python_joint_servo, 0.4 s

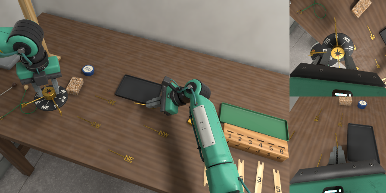R joints 48 22 -46 70 -91 76 -84, 676 -57 72, -7 73 -68, 94 28 20, 3. L joints 67 52 -65 121 -99 103 107, 492 239 204, 0 1 -100, 68 -73 -1, 40. Torso joints 671. Camera 168 -187 782, 59 18 -78, 37 -92 7
right.servo_j([0.843, 0.377, -0.805, 1.218, -1.589, 1.333, -1.472])
right.gripper.move(0.003)
left.servo_j([1.174, 0.911, -1.139, 2.104, -1.729, 1.791, 1.869])
left.gripper.move(0.040)
torso.move(0.671)

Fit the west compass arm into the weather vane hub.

right.servo_j([0.816, 0.333, -0.764, 1.265, -1.521, 1.296, -1.716])
right.gripper.move(0.004)
left.servo_j([1.176, 0.910, -1.137, 2.105, -1.726, 1.794, 1.871])
left.gripper.move(0.000)
